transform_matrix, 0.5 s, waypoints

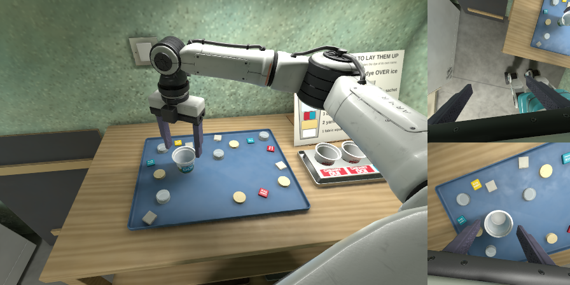R 539 -149 97, 0 0 -100, -76 -65 0, 87. L 342 278 426, 0 0 -100, 0 -100 0, 128. Base. Head -28 43. Camera 143 -39 493, 65 -34 -68, -47 -88 0
right matrix: 0.654 -0.757 -0.003 0.539 -0.757 -0.654 0.000 -0.149 -0.002 0.002 -1.000 0.097; gripper: 0.087
left matrix: 1.000 0.002 0.001 0.342 0.002 -1.000 -0.001 0.278 0.001 0.001 -1.000 0.426; gripper: 0.128
base: 0.000 0.000 0.000
head: -0.489 0.751

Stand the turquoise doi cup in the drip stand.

right matrix: 0.654 -0.757 -0.004 0.539 -0.757 -0.654 0.000 -0.149 -0.003 0.003 -1.000 0.062
head: -0.488 0.751
